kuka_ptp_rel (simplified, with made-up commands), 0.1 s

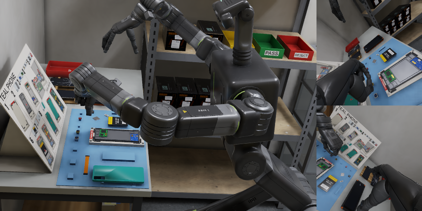R joints 120 57 -73 118 -96 97 -120, 451 -225 253, 0 0 -100, 100 0 0, 96, tips 15 -12 123, 21 106 124, 4 106 125, -13 107 122, -28 104 102. L joints 103 21 -87 70 119 -69 -47, 559 2 100, 0 0 -100, 5 100 0, 0, tips 17 -40 106, 19 -51 108, 7 -43 68, -10 -41 61, -21 -40 55. Torso joints 193. Base. Camera 548 1324 886, -15 -86 -48, -99 11 11

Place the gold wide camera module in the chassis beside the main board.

L: PTP_REL {A1 -1.18, A2 -1.45, A3 0.20, A4 -2.70, A5 -0.13, A6 -0.43, A7 -2.37}
L: GRIP(0.5)
L: SET_thumb({thumb_x 0.0, thumb_y 4.1, thumb_z 0.5})
L: SET_index({index_x -0.5, index_y -5.5, index_z 0.5})
L: SET_middle({middle_x 0.0, middle_y -0.5, middle_z 1.6})
L: SET_ring({ring_x 0.1, ring_y 0.1, ring_z 1.6})
L: SET_little({little_x -0.7, little_y 0.2, little_z 1.6})
